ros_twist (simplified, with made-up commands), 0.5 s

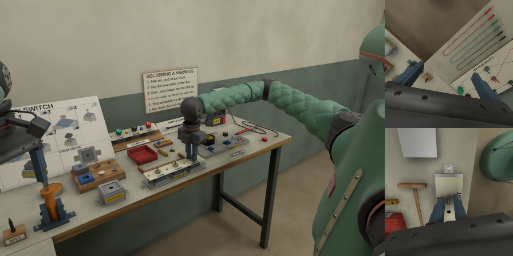R 612 -287 54, 0 0 -100, -93 37 0, 20. L 754 312 262, 0 0 -100, 0 100 0, 110. Base. Camera 324 563 535, 30 -88 -37, -95 -31 -1

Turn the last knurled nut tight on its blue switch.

right_twist: {linear: {x: 0.001, y: 0.000, z: 0.000}, angular: {x: 0.00, y: 0.00, z: -2.06}}
right_gripper: {position: 0.000}
left_twist: {linear: {x: 0.000, y: 0.000, z: 0.000}, angular: {x: 0.00, y: 0.00, z: 0.00}}
left_gripper: {position: 0.110}
cmd_vel: {linear: {x: 0.000, y: 0.000}, angular: {z: 0.000}}
